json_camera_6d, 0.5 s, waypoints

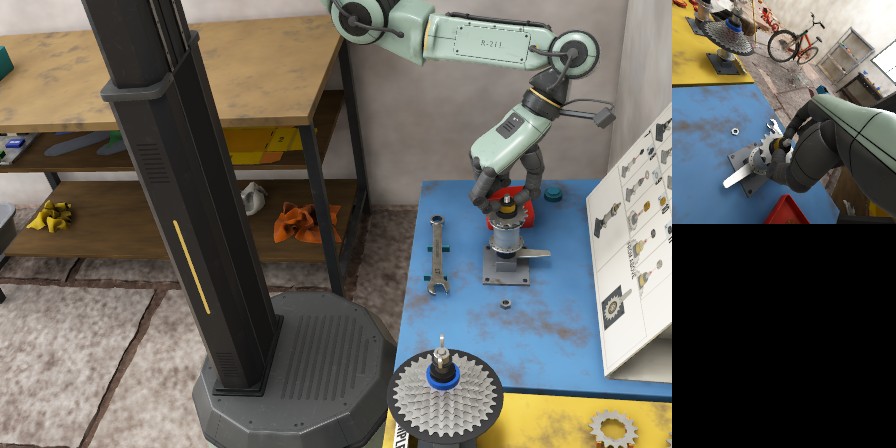R 277 -29 1145, 11 78 61, -94 29 -20, 10, tips 28 35 129, 24 75 131, 8 54 76, -13 52 67. Base. Camera 1679, -14 -77 -62
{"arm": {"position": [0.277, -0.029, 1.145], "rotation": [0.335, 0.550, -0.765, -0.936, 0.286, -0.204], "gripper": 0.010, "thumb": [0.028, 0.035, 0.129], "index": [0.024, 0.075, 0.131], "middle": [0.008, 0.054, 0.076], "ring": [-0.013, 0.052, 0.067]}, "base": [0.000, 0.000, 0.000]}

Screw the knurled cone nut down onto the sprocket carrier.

{"arm": {"position": [0.278, -0.026, 1.143], "rotation": [0.563, 0.451, -0.693, -0.819, 0.418, -0.394], "gripper": 0.015, "thumb": [0.028, 0.031, 0.130], "index": [0.024, 0.079, 0.131], "middle": [0.008, 0.054, 0.076], "ring": [-0.013, 0.052, 0.067]}, "base": [0.000, 0.000, 0.000]}
